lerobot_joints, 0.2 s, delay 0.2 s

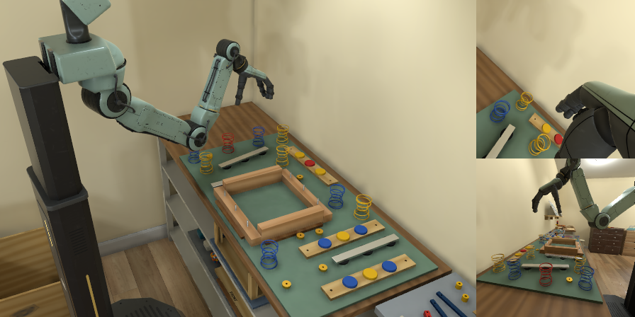R joints -11 45 107 -7 -115 6, 706 113 337, 0 0 -100, 100 0 0, 115, tips 19 -13 148, 27 125 149, 5 126 150, -16 126 145. Torso joints 650. Camera -312 -1288 1112, 48 71 -52, 83 -56 -1
{"j1.pos": -10.6, "j2.pos": 45.1, "j3.pos": 106.5, "j4.pos": -7.0, "j5.pos": -115.0, "j6.pos": 5.6, "grip.pos": 100, "thumb_x.pos": 19.3, "thumb_y.pos": -12.8, "thumb_z.pos": 147.6, "index_x.pos": 27.3, "index_y.pos": 125.1, "index_z.pos": 149.1, "middle_x.pos": 5.1, "middle_y.pos": 125.7, "middle_z.pos": 149.9, "ring_x.pos": -16.3, "ring_y.pos": 126.1, "ring_z.pos": 145.5, "t1.pos": 650.1}

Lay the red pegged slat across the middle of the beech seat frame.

{"j1.pos": -10.6, "j2.pos": 45.1, "j3.pos": 106.5, "j4.pos": -7.0, "j5.pos": -115.0, "j6.pos": 5.6, "grip.pos": 85, "thumb_x.pos": 19.3, "thumb_y.pos": -12.8, "thumb_z.pos": 147.6, "index_x.pos": 22.3, "index_y.pos": 125.1, "index_z.pos": 149.1, "middle_x.pos": 6.1, "middle_y.pos": 73.3, "middle_z.pos": 131.9, "ring_x.pos": -16.3, "ring_y.pos": 77.1, "ring_z.pos": 137.5, "t1.pos": 650.1}
